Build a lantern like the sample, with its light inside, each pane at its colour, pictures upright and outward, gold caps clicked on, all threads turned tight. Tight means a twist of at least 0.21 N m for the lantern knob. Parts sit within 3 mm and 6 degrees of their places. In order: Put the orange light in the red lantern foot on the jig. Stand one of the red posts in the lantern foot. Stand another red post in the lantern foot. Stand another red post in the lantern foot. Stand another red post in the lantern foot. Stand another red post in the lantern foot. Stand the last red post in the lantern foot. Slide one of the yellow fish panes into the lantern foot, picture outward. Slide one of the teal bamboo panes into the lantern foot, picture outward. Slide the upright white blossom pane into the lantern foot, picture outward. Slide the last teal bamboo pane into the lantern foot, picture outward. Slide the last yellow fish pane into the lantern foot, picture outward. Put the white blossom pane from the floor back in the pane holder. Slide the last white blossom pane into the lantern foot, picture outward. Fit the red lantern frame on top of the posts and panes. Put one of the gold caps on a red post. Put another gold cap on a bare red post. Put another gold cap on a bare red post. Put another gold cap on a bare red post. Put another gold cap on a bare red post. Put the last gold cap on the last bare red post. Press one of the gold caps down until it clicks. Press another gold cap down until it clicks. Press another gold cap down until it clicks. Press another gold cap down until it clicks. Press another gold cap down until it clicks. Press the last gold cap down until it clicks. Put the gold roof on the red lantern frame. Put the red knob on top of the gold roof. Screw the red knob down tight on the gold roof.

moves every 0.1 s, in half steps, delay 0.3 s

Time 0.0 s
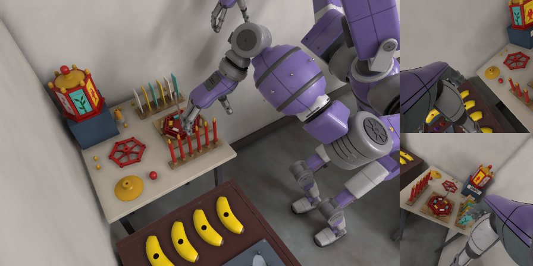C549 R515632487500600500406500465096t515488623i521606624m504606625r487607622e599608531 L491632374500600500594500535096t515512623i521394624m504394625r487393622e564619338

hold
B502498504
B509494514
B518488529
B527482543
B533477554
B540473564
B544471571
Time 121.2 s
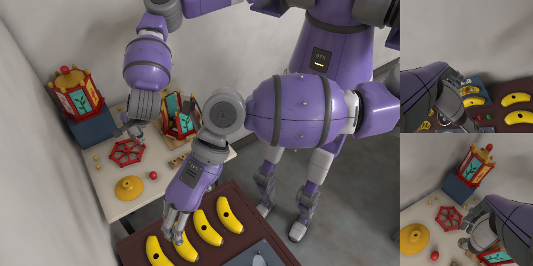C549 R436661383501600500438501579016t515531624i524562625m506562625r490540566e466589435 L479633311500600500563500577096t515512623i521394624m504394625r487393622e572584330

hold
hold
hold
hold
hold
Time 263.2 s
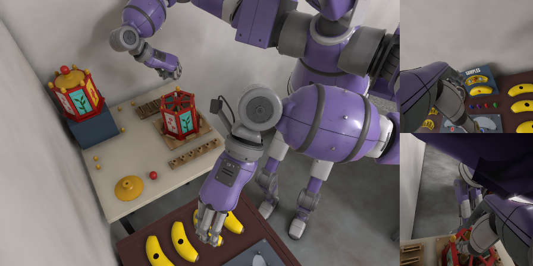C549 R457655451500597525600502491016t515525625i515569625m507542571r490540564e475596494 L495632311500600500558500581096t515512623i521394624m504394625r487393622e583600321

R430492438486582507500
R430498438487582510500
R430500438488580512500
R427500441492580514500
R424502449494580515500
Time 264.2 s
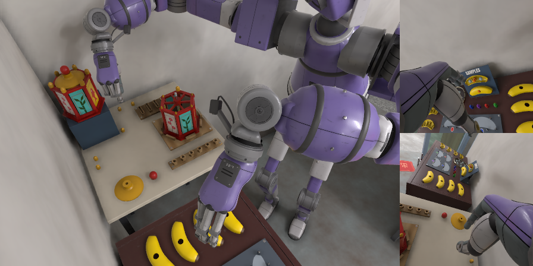C549 R419649423500600502507502400016t515525625i515569625m507543574r490540566e471603491 L494632311500600500558500581096t515512623i521394624m504394625r487393622e583600321

R485500593506582516500e570378499
R491502594508582512500e558366455
R492502588508578512500e540368408
R494502560507556509500e519408402
R495504539507538505500e504446417
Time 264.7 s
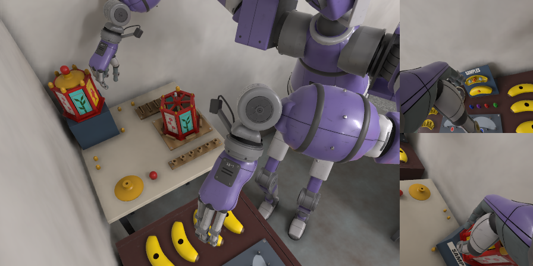C549 R409649443490599510436501423016t515525625i515569625m507543574r490540566e485579496 L495632312500600500558500581096t515512623i521394624m504394625r487393622e583600321

R497506529506528502500
R497506529506526502500
R497506529506526502500e493482439
R497508527504526502500e492492458
R497512529504528502500e490498472
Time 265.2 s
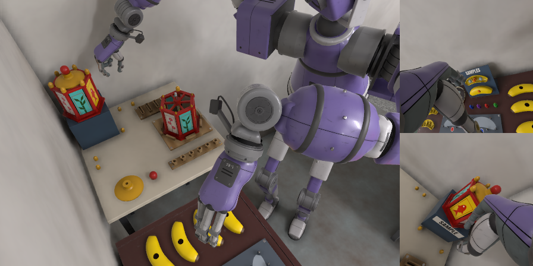C549 R408650457491597521410500457016t515525625i515569625m507543574r490540566e490557474 L494632311500600500558500581096t515512623i521394624m504394625r487393622e583600321

R496516531506530502500e486504477
R496518531506532502500e486510492
R495518528506532502500e486516512
R494522530506530502500e484522528
R495550543504522500500e477546566
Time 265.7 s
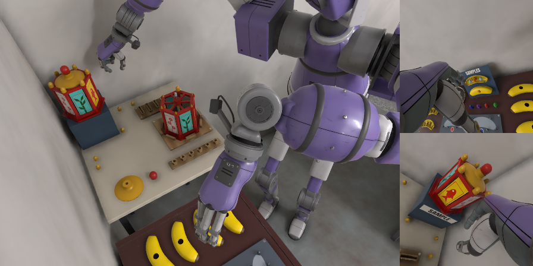C549 R407653465495596527402501481016t515525625i515569625m507543574r490540566e487555463 L495632311500600500558500581096t515512623i521394624m504394625r487393622e583600321

R495584552502512501500e466570586
R496608540e461584573
R497620523
R499626508
R499620502
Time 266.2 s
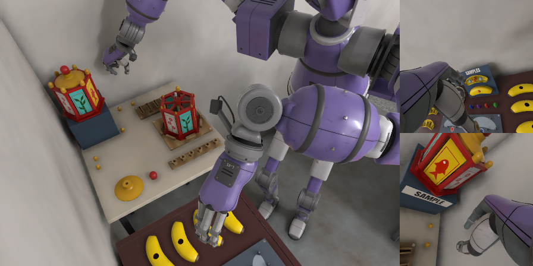C549 R407667476500595530400500501016t515525625i515569625m507543574r490540566e481565475 L495632312499600500558500581096t515512623i521394624m504394625r487393622e583600321

R500604500
R500576500
R501542498
R501516498
R500500500
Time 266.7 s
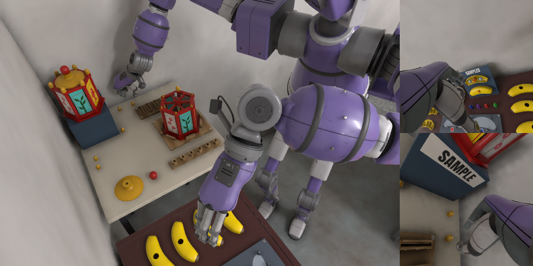C549 R406698478500595531400500501016t515525625i515569625m507543574r490540566e471591487 L494632311500600500558500581096t515512623i521394624m504394625r487393622e583600321

hold
hold
hold
R501514498501500498500t500506500i500495500
R501526498
R502528501t500506500i500495500
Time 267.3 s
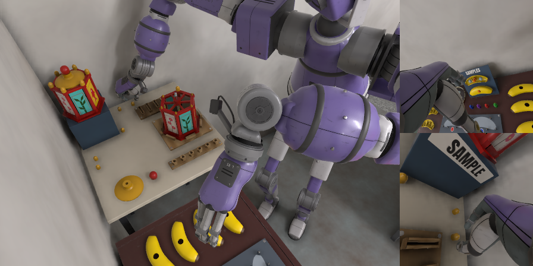C549 R406701478500595531400500501016t515525625i515569625m507543574r490540566e470596488 L495632311500600500558500581096t515512623i521394624m504394625r487393622e583600321

R500520500t500505500i500495500
R500512500t500505500i500495500
Rt500505500i501494500
hold
Rt501504498i501495498
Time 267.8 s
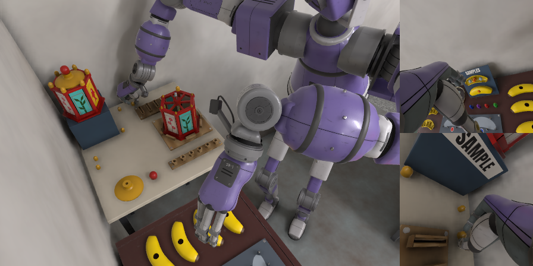C549 R406706478501595531400500501007t515532625i515563626m507543574r490540566e469601488 L494632311500600500558500581096t515512623i521394624m504394625r487393622e583600321

R500500500t501508497i501492497m500500497r500500497
R500490500
R500474500t501509498i501492498m500500497r500500497
R501446498t501507498i501493498m500500497r500500497
R503424499t501505499i501495499m500500497
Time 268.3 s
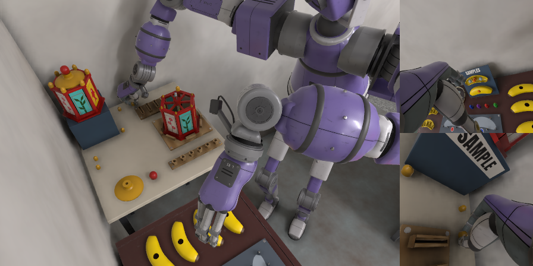C549 R406707478501595531400500501003t515534624i516560625m507543573r490540565e469602488 L495632311500600500558500581096t515512623i521394624m504394625r487393622e583600321

R509406495t500505499m500500497r500501498
R518398488500502500500e529402473
R534400475500510500500
R550412464500522500500
R564434455500540500500t501507498i501494498
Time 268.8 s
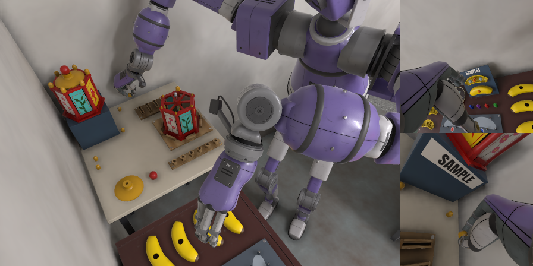C549 R407691477500595531400500501003t515534625i516560626m507544569r490541561e473587486 L494632311500600500558500581096t515512623i521394624m504394625r487393622e583600321

R576456447502554501500i501493498e510462461
R585478442503560499500t501508498m500501499r500500499e494482456
R588490439503562499500t501509498i501492498m500501498r500501498e483498458
R589498437503562499500e475506457
R585500442502556501500t501508498m500500498e475510457
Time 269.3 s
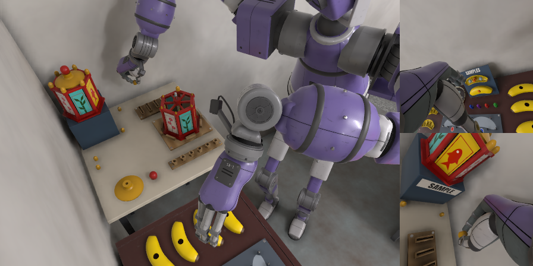C549 R422670467507595530404498528002t515534625i516560626m507544568r490541560e480568478 L495632311500600500558500581096t515512623i521394624m504394625r487393622e583600321

R572502452502536501500r500500499
R555500462501516498500
R528500479
Rt501507498i501493498
Rt501505498i500494498m500500501r500500501
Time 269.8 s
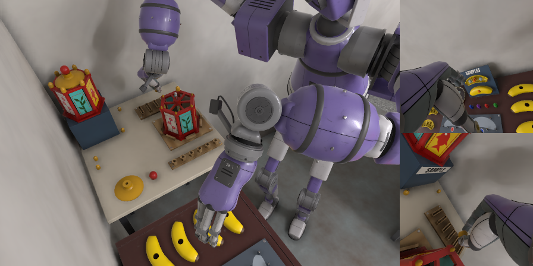C549 R444669451519595525428496569002t515535625i516560626m507545565r490542558e475568467 L494632311500600500558500581096t515512623i521394624m504394625r487393622e583600321

Rm500500502r500500502
R500502500
R502506501
R502512501499500502500
R501516498
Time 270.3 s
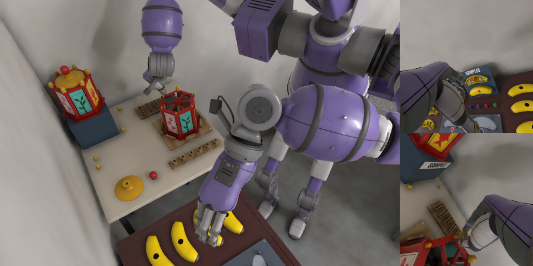C549 R448669449521595525429497571003t515534624i515560626m507544566r490542558e475568466 L494632311500600500558500581096t515512623i521394624m504394625r487393622e583600321

R501518498
R500512500m499499501r500499501
hold
hold
hold
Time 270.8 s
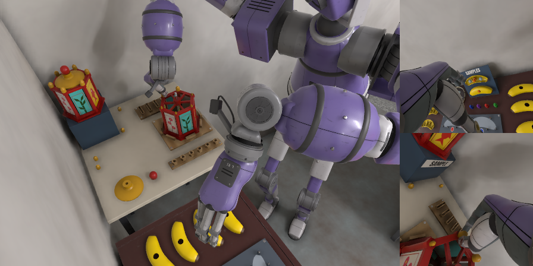C549 R448672449520595524429497571003t515534624i516560626m507544567r490542559e473570465 L495632311500600500558500581096t515512623i521394624m504394625r487393622e583600321

hold
R500500500500498500500t500503499i500497499
Rt500499500i500499500
Ri500501500
Rt500499500i500502500
R500496500t500498500i500503500
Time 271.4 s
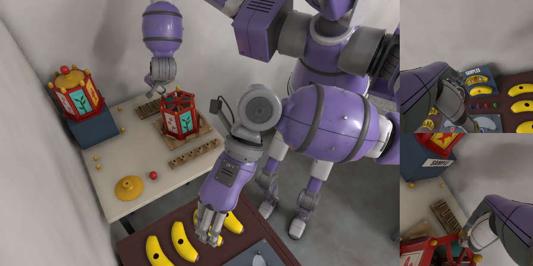C549 R448673449520595524429497570003t515534624i515560626m506543568r490541560e473570465 L495632311500600500558500581096t515512623i521394624m504394625r487393622e583600321

R500492500500502500500t500497500i499503500
R500486500t500493500i499507500m500500502r500500502
R494482498499500502500r500499504
R469486481492500508500m500501503r500499504
R440496462483500515500m500500502r500499503
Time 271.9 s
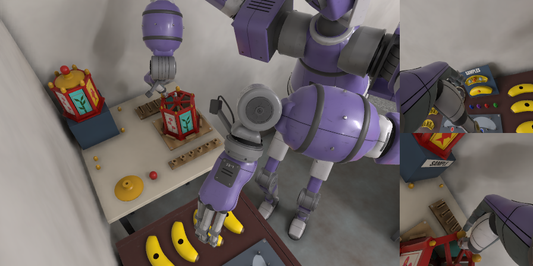C549 R448671449520595524429497571008t515531624i515563626m506543568r490541560e473570465 L495632311500600500558500581096t515512623i521394624m504394625r487393622e583600321

R421510450479500519500m500500502r500500502
R415520445478500521500m500500502e476528486
R411526443476500522500m500500502e474534480
R413526444476498522500m500500502
R413528444475498524500m500500502
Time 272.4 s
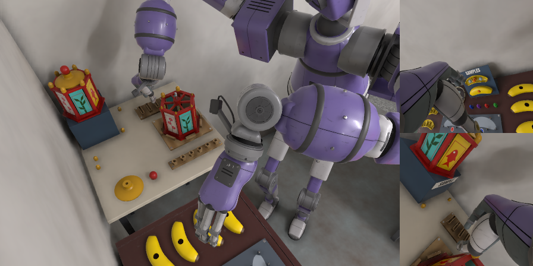C549 R434671440509599513430497571016t515525624i515569626m506544571r490540565e472571466 L495632311500600500558500581096t515512623i521394624m504394625r487393622e583600321

R413528444475500524500
R413532444476500522500
R415532443476500522500e478542460
R415540445475500524500e478546450
R418546446475500524500
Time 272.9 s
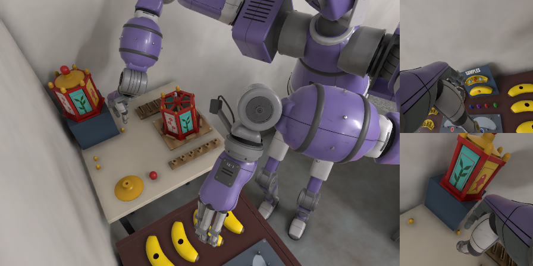C549 R410678424489599491430499571016t515525624i515569626m506543574r490540566e465582460 L495632311500600500558500581096t515512623i521394624m504394625r487393622e583600321

R425560451475498524500
R435572458476498522500
R460576472479500519500
R478570484482500516500e491572485
R493540495e495544502
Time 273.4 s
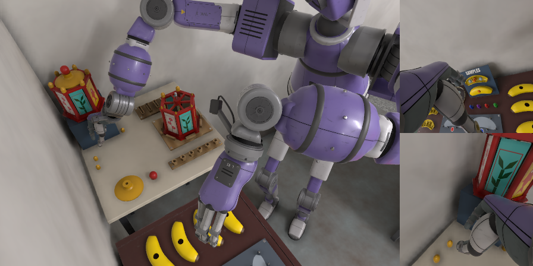C549 R388691410470591471430500571016t515525624i515569626m506543574r490540566e459596448 L494632311500600500558500581096t515512623i521394624m504394625r487393622e583600321

R499514502496500505500
hold
hold
R499514497t500503500i500495500
R499526497t500505500i500493500
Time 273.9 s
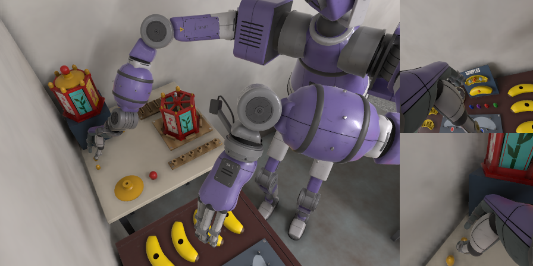C549 R383702407461584462430500571016t515525624i515569626m506543574r490540566e457610444 L495632311500600500558500581096t515512623i521394624m504394625r487393622e583600321

R501526498t500505500i501493500
R500520500t500505500i501492500e500520504
R500512500t500504500i501493500e500516506
Rt500504500i501493500e501504503
Rt500501500i500496499
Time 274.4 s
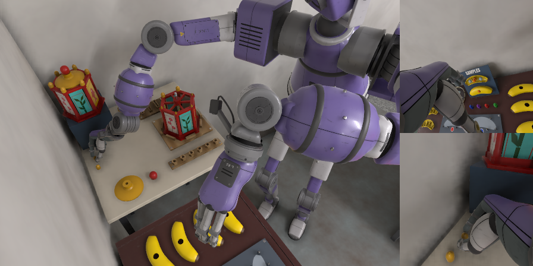C549 R383706406461584462430500571008t515530624i515562626m506543574r490540566e457613442 L494632311500600500558500581096t515512623i521394624m504394625r487393622e583600321

Rt500506498i501493497m500500499r500500499
Rt500507498i501493497m500500497r500500497
Rt500509498i501492498
R500494500m500500497r500500497
R500484500m500500497r500500497
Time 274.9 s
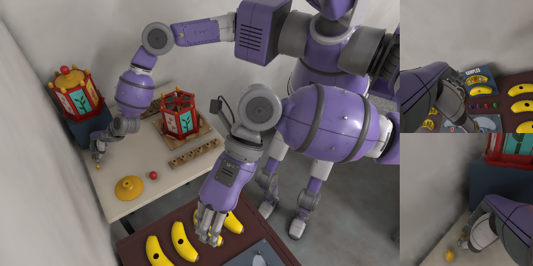C549 R383707406461584462430500571004t515531625i516557626m506544574r490540565e457614442 L495632311500600500558500581096t515512623i521394624m504394625r487393622e583600321

R500460500t501508498m500500497
R500432500m500500497r500500497
R506412500500498500500i501491497m500500497r500501498
R515398500m500500497r500501498e509454573
R536412502501480498500
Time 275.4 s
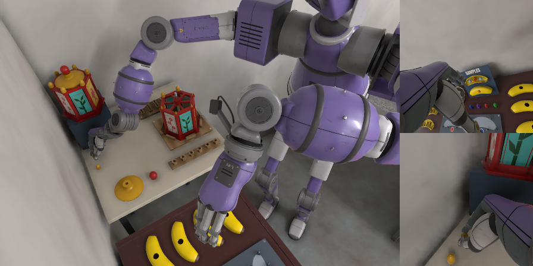C549 R383701406461584462430500571003t515532625i516557626m506544569r490540561e457611444 L494632311500600500558500581096t515512623i521394624m504394625r487393622e583600321

R562438502501452498500m500501498r500501499
R575468501500438500500
R572484500500442500500
R565492495500448500500
R569496490500444500500e562656595
